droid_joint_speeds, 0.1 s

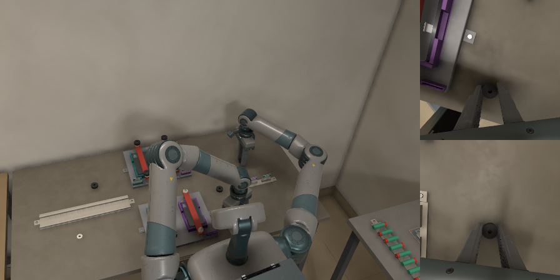R joints 97 48 -88 80 93 -97 -52, 683 -380 20, 0 1 -100, 100 -8 0, 31. L joints 131 -13 -110 108 126 -54 124, 359 -175 25, 0 0 -100, 38 -92 0, 30. Torso joints 507. Base. Camera -544 415 1379, 68 -34 -65, -41 -91 5

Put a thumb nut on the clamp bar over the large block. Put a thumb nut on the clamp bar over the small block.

[0.04, -0.10, 0.12, 0.28, 0.10, -0.12, -0.94, 0.84, 0.20, 0.35, 0.10, 0.22, 0.17, -0.16, 0.13, 1.00, 0.000, 0.000, 0.000, 0.00]
